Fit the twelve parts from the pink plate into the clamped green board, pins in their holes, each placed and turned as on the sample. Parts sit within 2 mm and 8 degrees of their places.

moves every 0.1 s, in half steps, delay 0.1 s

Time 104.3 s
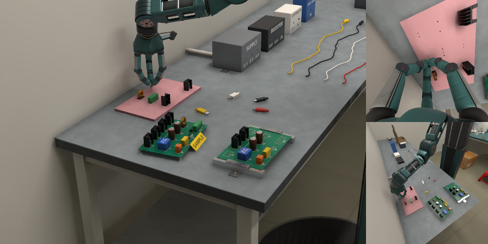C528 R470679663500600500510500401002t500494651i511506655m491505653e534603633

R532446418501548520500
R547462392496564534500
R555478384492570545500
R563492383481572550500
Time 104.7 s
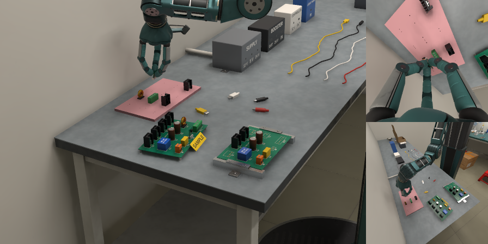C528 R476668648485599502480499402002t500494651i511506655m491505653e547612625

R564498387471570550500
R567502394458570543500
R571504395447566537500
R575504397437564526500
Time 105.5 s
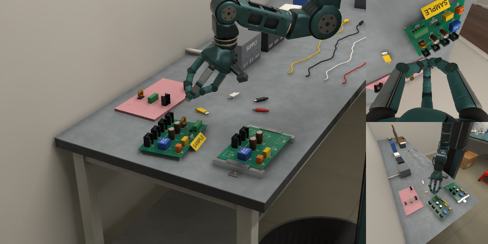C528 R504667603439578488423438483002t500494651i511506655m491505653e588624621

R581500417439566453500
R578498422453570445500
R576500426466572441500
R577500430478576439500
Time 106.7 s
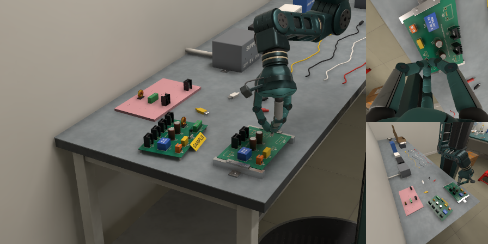C528 R550672563500600502494498600002t500494651i511506655m491505653e595624626

R500526500
R500514500
hold
hold
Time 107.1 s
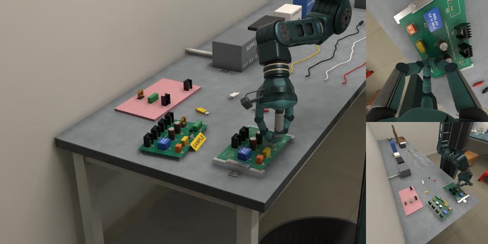C528 R551678562500600502496498600002t500494651i511506655m491505653e595624627

hold
hold
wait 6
R500490500
R500476500
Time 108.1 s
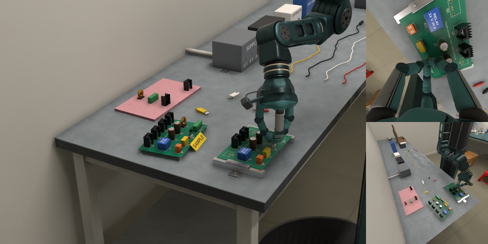C528 R551678562500600501496499600002t500494651i511506655m491505653e596624627

R500466500
R500464500502502500500
R500476500504504501500
R500492498506506503500
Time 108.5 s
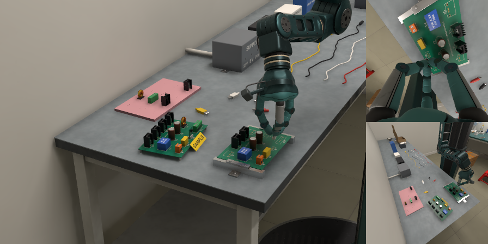C528 R551672563500600502497498600002t500494651i511506655m491505653e595624627

R498500498510510504500
R499500496511514506500
R501500494515516507500
R501502496515518507500
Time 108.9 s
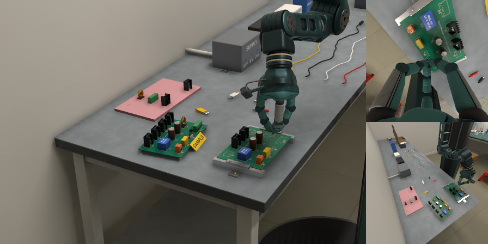C528 R551671562497600508504492600002t500494651i511506655m491505653e594624626

R501502496515516507500
R501500496515514507500
R501500496511512506500
R498502498507508505500
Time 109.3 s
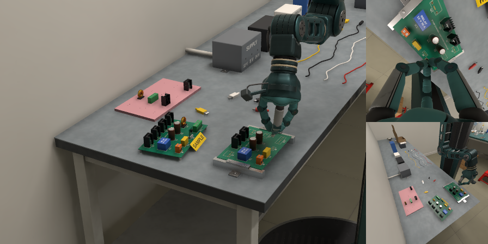C528 R551671562494598520516481597002t500494651i511506655m491505653e591624623

R500512500
R500520502
R500526502
R500526500
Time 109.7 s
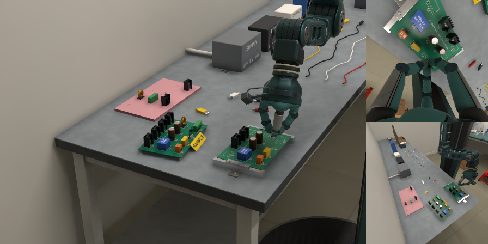C528 R551674562493597523520479596002t500494651i511506655m491505653e590624622

R500522500
R500516500
R500508500
hold
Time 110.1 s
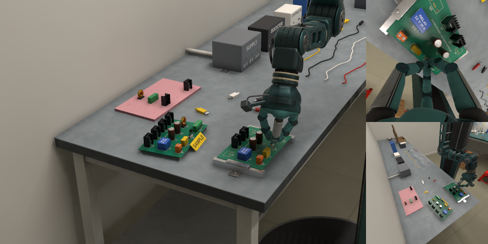C528 R550678562493597523520479596002t500494651i511506655m491505653e591624622

R500500500
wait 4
R500500500500502500500
R500502498
R500504498
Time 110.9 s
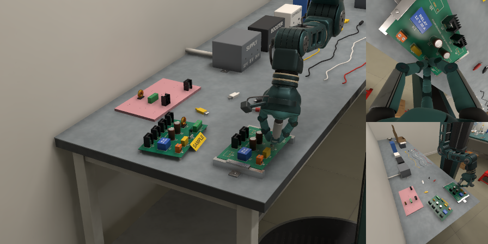C528 R551679562493597523521479595002t500494651i511506655m491505653e591624622

R500506500
R500506500
R500506500
R500506500
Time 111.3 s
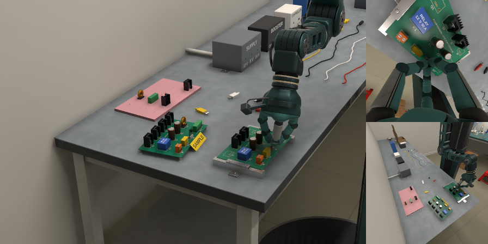C528 R551680561493597523521479595002t500494651i511506655m491505653e591624622

R500506500
R500504500
R500504500
hold
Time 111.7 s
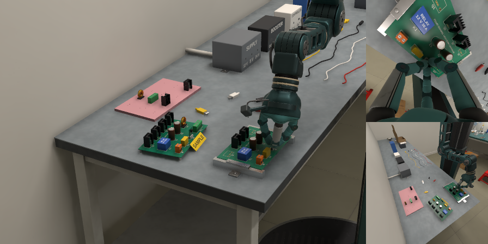C528 R551681561493597523521479595002t500494651i511506655m491505653e591624622

hold
hold
Rt500495500i504502500m496502500
hold
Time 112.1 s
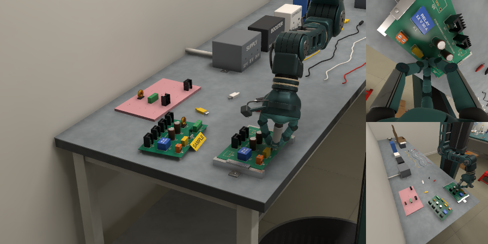C528 R551681561493597523521479595002t500494651i511506655m491505653e591624622

hold
Rt500494500i504502500m496502500
Rt500494502m497502500
Ri504502500
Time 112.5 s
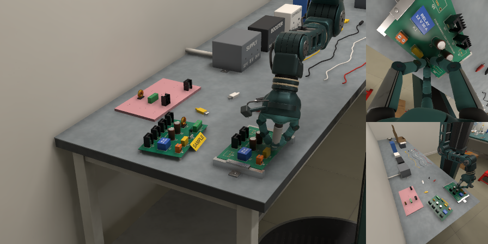C528 R551681561493597523521479595013t500488651i515509655m487508653e591624622

Ri503502499
Ri502501499
Rm499500499
Ri499500499
hold
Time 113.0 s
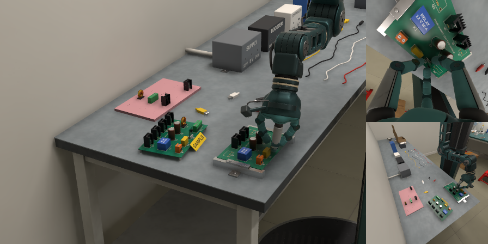C528 R551681561493597523521479595019t500484653i518510654m485509652e591624622

hold
R500490500t500496500m498501500
R500478500t500495500i501501500m497502501
R494460499498500500500
R482446499495498503500m498501500
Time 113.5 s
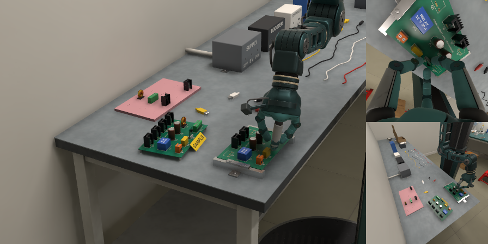C528 R551679561493597523521479595022t500481653i517510653m483510652e591624622

R449446501484492511500
R413460507472488520500
R392478526469484529500
R385490545471482538500
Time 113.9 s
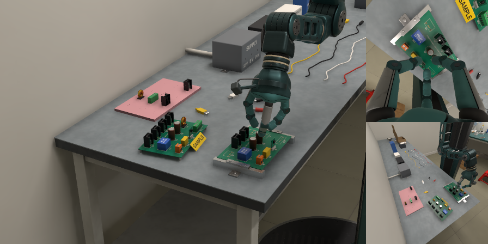C528 R540669561485598511517492598026t500479653i518511653m482511652e592624623

R386498557479480541500
R389502566487480538500
R390504572500480533500
R391502576510480524500
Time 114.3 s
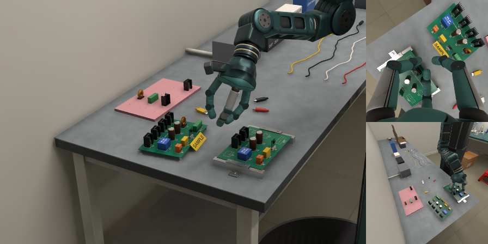C528 R515668572460591491503511599026t500479653i518511653m482511652e597624625

R395502581518478511500
R395500587523478498500
R400498594525478484500
R406496599525478474500
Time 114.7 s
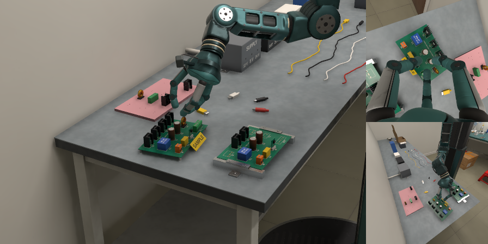C528 R493668589452588493487500599026t500479653i518511653m482511652e583624620

R416496607522476465500
R430498612519474461500
R456502612513476462500
R480506604506478465500
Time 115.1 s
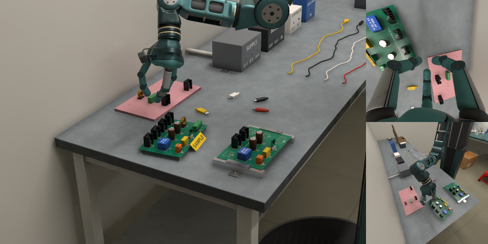C528 R475668612474597501468491594026t500479653i518511653m482511652e550614624

R508512595502478468500
R534518583500480476500
R544528560499486484500i500500499
R537534535499492492500
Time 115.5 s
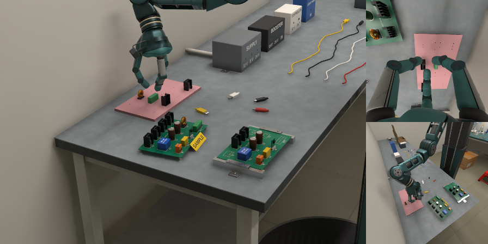C528 R476670633496600500451498587026t500479653i518511653m482511652e534602634

R522530514
R511526504502498498500
R502516500
R498508500
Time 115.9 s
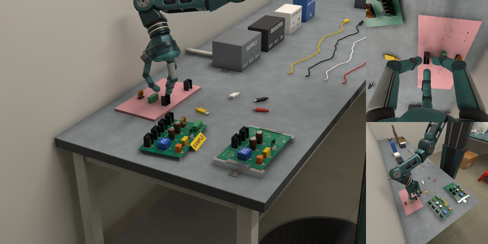C528 R482677637500600500448500585026t500479653i518510652m482511652e534602636

hold
hold
hold
hold
R500504498t500497500i503501500m498501500
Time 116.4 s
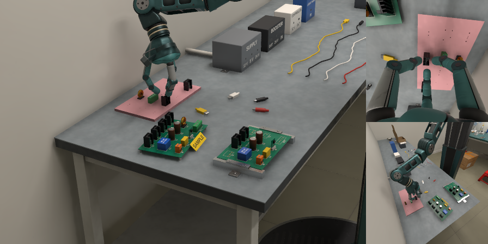C528 R482678637500600500448500585026t500479653i518511652m482511652e534601636

R502510498t500496500i504502500m497502500
R502516500
R500520500
R500518500
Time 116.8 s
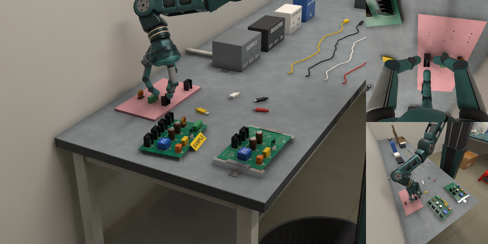C528 R482680637500600500448500585032t500475653i521512652m479512652e533601636

R500512500
hold
hold
hold
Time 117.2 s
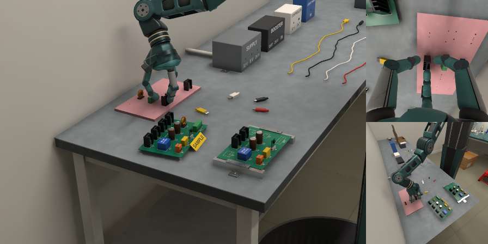C528 R482682637500600500448500585033t500475653i522513652m479512652e532599637

Rt500506501i496498501m504498500
hold
Rt500507500m504498500
Rt500505499i496497500
Ri495497499
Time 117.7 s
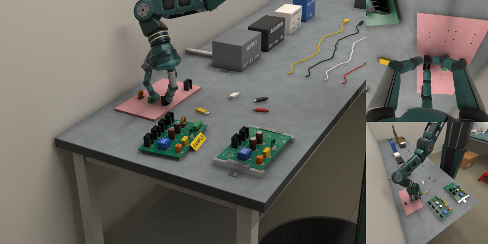C528 R482682637500600500448500585025t500481654i519511653m482511652e532599637

hold
Ri496498499
Rt500502499i495497499
Rt500503498
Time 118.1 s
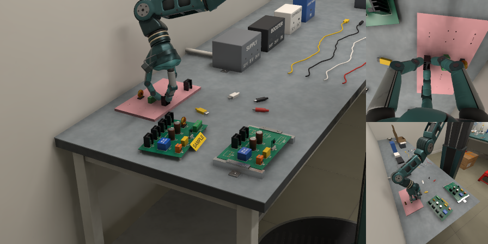C528 R482682637500600500448500585020t500483653i516509653m482510653e532599637

Rt500504498i494497498
Rt500505498i494496497
Ri493496496m501499500
hold
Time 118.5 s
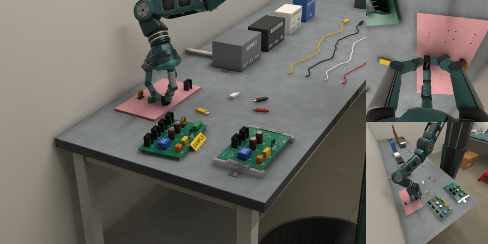C528 R482682637500600500448500585019t500484652i515509653m482510653e532599637

R500490500
R498478500
R490460496500498502500
R476446486499492504500
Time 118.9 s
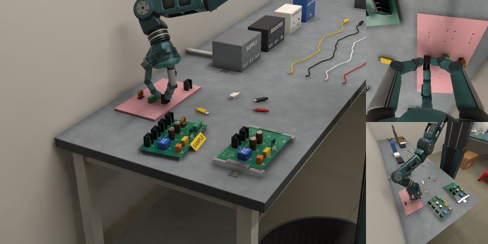C528 R482680637500600500448500585019t500484653i514508653m482510653e533600636

R453450457502476514500
R435464428505462529500
R458480416505458539500
R492492419505460543500
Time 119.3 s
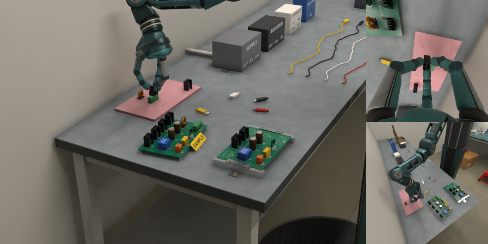C528 R472670629489599501435492576019t500484653i514508653m482510653e532600631

R513498425507460544500
R531500416509450552500
R550502399512436561500
R566502390520424558500
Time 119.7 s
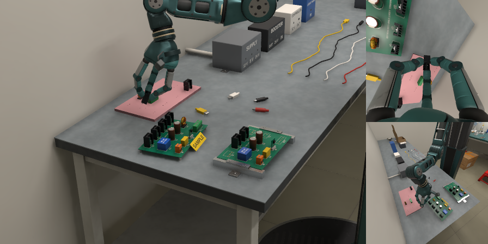C528 R472669611457590497422464551019t500484653i514508653m482510653e550614622

R570500388530416548500
R569500392541410532500
R566500400552406517500
R559498409558404506500
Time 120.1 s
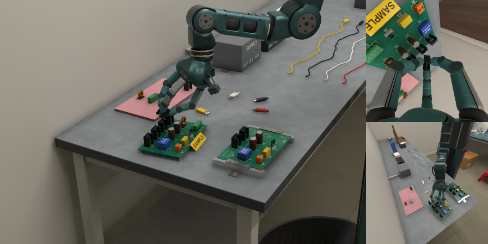C528 R487669588435573479426433492019t500484653i514508653m482510653e573622617

R555498416561402498500
R554496424562402493500
R555496430561400488500
R559498441558398484500
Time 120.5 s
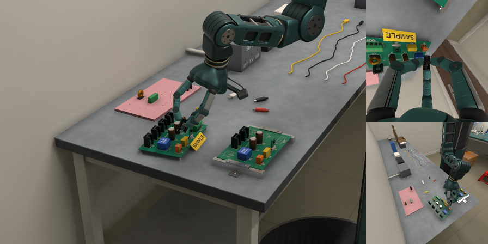C528 R499669569453584473460452422019t500484653i514508653m482510653e573622609

R563500452554398479500
R566504469547406474500
R568508483542414471500
R556518493531436475500
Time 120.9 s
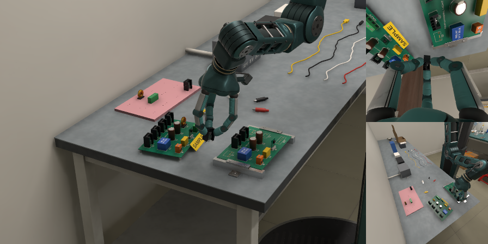C528 R513669559483597486524490403019t500484653i514508653m482510653e571619600

R536530500522462481500
R518532501510482490500
R506528501
R500518500
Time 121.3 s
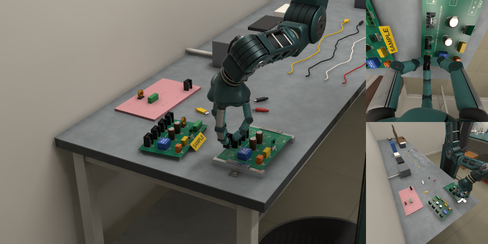C528 R522675559499600500554500416019t500484653i514508653m482510653e572619597

R500510500
R500502500500500500500
R500500500
hold
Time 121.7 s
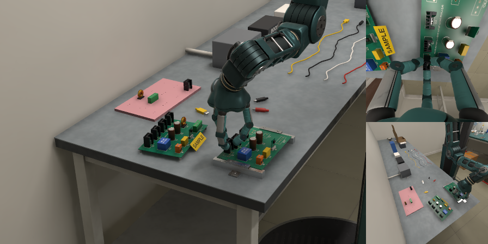C528 R522677559500600500554500416019t500484653i514508653m482510653e572619597

hold
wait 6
R500502502498502502500
hold
R500504500
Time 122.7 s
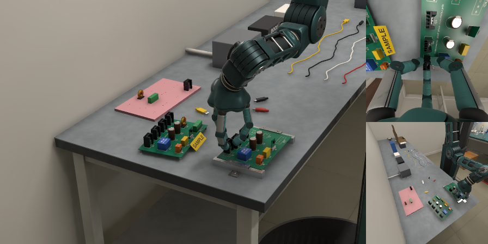C528 R522677559499600499553500415019t500484653i514508653m482510653e572619597

R500506500498500500500
R500506500
R500506500
R500506500
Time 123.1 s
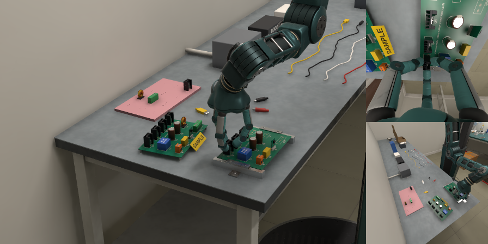C528 R522679559499600498553499415019t500484653i514508653m482510653e572619598

R500504500
R500504500
R500504500
hold
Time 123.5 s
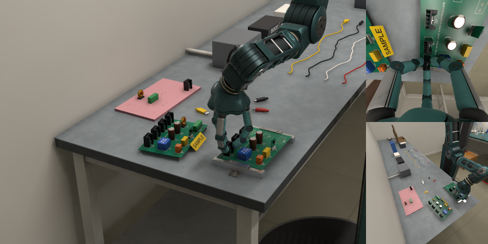C528 R522680559499600498553499415019t500484652i514508653m483510653e572619598

hold
Rt500495499i504502500m496503500
hold
hold
Rt500496500i503502500
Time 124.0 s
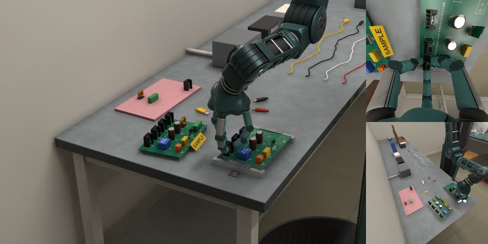C528 R522680559499600498553499415024t500480652i516509652m480511653e572619598

Rt500498501i501501500
Rt500500501
hold
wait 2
R500490500t500498500i502501500m501499500
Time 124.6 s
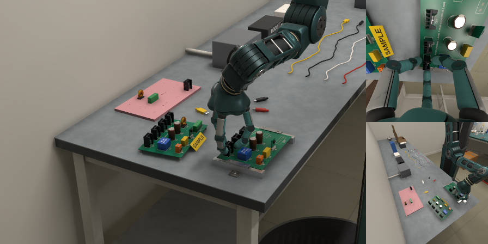C528 R522680559499600498553499415029t500478653i519511652m478512653e572619598

R500478502
R495458505500500502500
R487446516497500504500
R462452542489502514500
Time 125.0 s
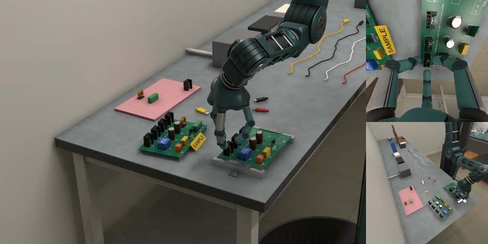C528 R522675559498600498553499415031t500476653i520512653m479512653e572619598

R437466572483504529500
R425480594480504543500
R421490604481504550500
R422496608490506547500
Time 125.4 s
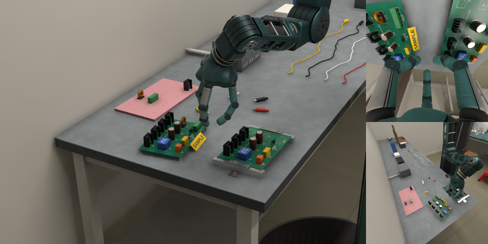C528 R510667572480597487552500414031t500476653i521512653m479512653e578622609

R422500608499508538500
R424500609508508522500
R426502611515508505500
R427502617517508485500
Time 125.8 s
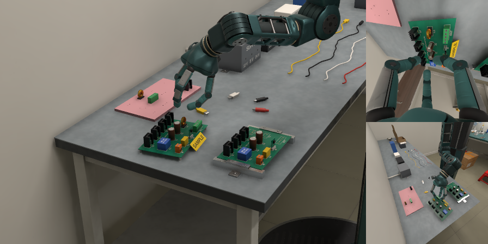C528 R493666595455588487547510412031t500476653i521512653m479512653e585624619

R430502620518506469500
R434504622514506456500
R441510620509506451500
R451518609504504456500
